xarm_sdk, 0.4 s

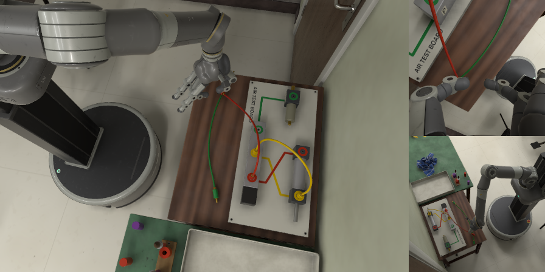R 599 137 93, 4 -21 -98, -82 -57 9, 27, tips 0 -27 158, 30 125 157, 0 24 160, -30 123 159. Camera 714 -340 1008, -11 33 -94, 97 23 -3
arm.set_servo_cartesian([599.4, 137.3, 92.5, 175.0, -11.1, -54.1])
arm.set_gripper_position(153)
arm.move_thumb(0.0, -26.5, 157.6)
arm.move_index(30.3, 124.7, 156.9)
arm.move_middle(0.0, 24.3, 159.8)
arm.move_ring(-30.3, 122.7, 158.8)

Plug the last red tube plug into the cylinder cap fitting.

arm.set_servo_cartesian([588.2, 169.8, 81.4, 174.4, -0.8, -62.6])
arm.move_thumb(0.0, -26.8, 157.8)
arm.move_index(30.3, 124.4, 157.3)
arm.move_middle(0.0, 24.7, 160.0)
arm.move_ring(-30.3, 125.1, 156.6)
